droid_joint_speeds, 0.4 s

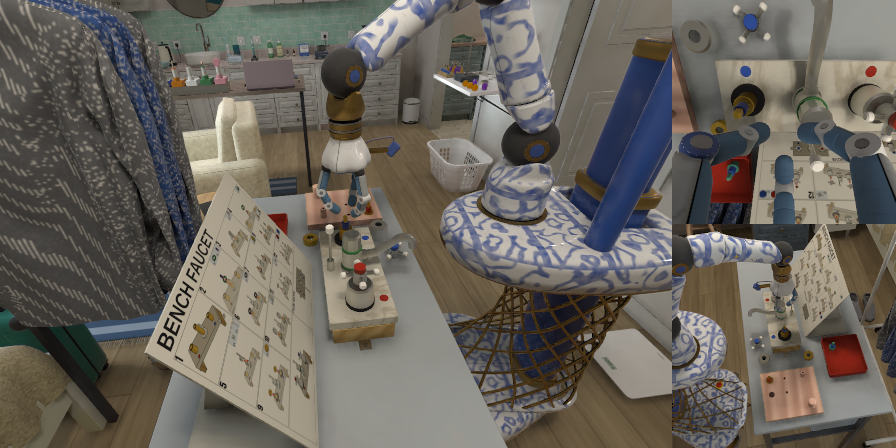R joints 8 19 34 104 -12 61 -38, 462 146 188, 0 0 -100, 36 93 0, 29, tips 0 -23 146, 19 11 146, -19 11 146. Torso joints 519. Base. Camera 446 729 536, 6 -83 -56, -100 -4 -4

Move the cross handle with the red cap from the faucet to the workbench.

[-0.52, 0.21, 0.03, -0.31, -0.13, 0.15, 0.57, 0.78, 0.000, 0.000, 0.000, 0.003, 0.001, 0.002, 0.000, 0.000, 0.000, 0.000, 0.000, 0.000, 0.000]
